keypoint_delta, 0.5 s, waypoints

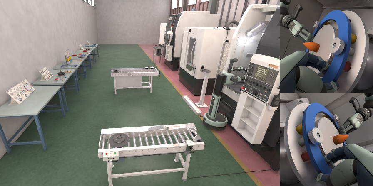R 2517 1155 3254, 20 97 11, -13 -9 99, 18, tips 13 26 104, 20 56 105, 5 58 104, -8 36 47. L 2485 1155 3485, 22 97 -4, -14 8 99, 20, tips 13 -22 104, 20 -54 105, 6 -55 105, -8 -36 47. Base. Camera 2307, 1 41 91, 100 -1 0

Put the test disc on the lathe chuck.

R504506500497500514501503485t504532484i498485495m500486494r500500500 L503505500502499485498501515t500473489i498509497m499514493r500500500
